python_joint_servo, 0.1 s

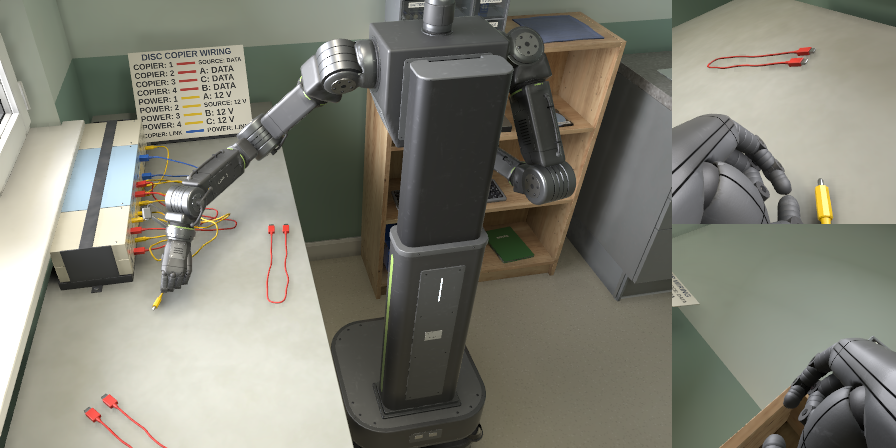R joints -45 8 -6 128 -53 23 41, 335 -105 935, 83 27 -49, 37 40 84, 13, tips 14 21 90, 14 57 91, 6 37 62, -9 34 55, -18 32 51. L joints 32 32 133 93 -54 -50 47, -136 652 844, 0 34 -94, 100 0 0, 0, tips 15 -32 91, 16 -47 92, 5 -37 62, -8 -33 55, -18 -33 50. Torso joints 785. Base. Camera -1160 466 1783, 77 -16 -62, -19 -98 1
right.servo_j([-0.778, 0.134, -0.098, 2.239, -0.920, 0.394, 0.710])
right.gripper.move(0.013)
right.move_thumb(0.014, 0.021, 0.090)
right.move_index(0.014, 0.057, 0.091)
right.move_middle(0.006, 0.037, 0.062)
right.move_ring(-0.009, 0.034, 0.055)
right.move_little(-0.018, 0.032, 0.051)
left.servo_j([0.553, 0.555, 2.317, 1.630, -0.939, -0.878, 0.815])
left.gripper.move(0.000)
left.move_thumb(0.015, -0.032, 0.091)
left.move_index(0.016, -0.047, 0.092)
left.move_middle(0.005, -0.037, 0.062)
left.move_ring(-0.008, -0.033, 0.055)
left.move_little(-0.018, -0.033, 0.050)
torso.move(0.785)
base.move(0.000, 0.000, 0.000)

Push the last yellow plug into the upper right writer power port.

right.servo_j([-0.778, 0.133, -0.099, 2.239, -0.921, 0.394, 0.709])
right.move_index(0.014, 0.057, 0.092)
left.servo_j([0.523, 0.589, 2.331, 1.519, -0.994, -0.842, 0.893])
left.move_index(0.016, -0.048, 0.092)
left.move_middle(0.005, -0.037, 0.063)
left.move_little(-0.018, -0.033, 0.051)
